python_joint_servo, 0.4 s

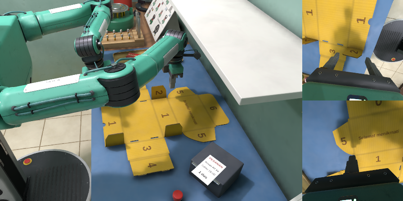R joints 98 6 -102 60 -77 85 -128, 708 13 70, 0 -1 -100, 2 -100 1, 0. L joints 92 22 -87 125 82 -95 13, 430 19 80, 20 1 -98, -98 -1 -20, 84. Torso joints 500. Base. Camera 448 -800 706, 16 74 -65, 98 -20 1
right.servo_j([1.716, 0.097, -1.785, 1.051, -1.352, 1.476, -2.237])
right.gripper.move(0.000)
left.servo_j([1.606, 0.384, -1.527, 2.183, 1.430, -1.654, 0.228])
left.gripper.move(0.084)
torso.move(0.500)
base.move(0.000, 0.000, 0.000)

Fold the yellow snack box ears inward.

right.servo_j([1.683, 0.103, -1.797, 1.065, -1.374, 1.438, -2.228])
left.servo_j([1.584, 0.378, -1.549, 2.178, 1.393, -1.642, 0.230])
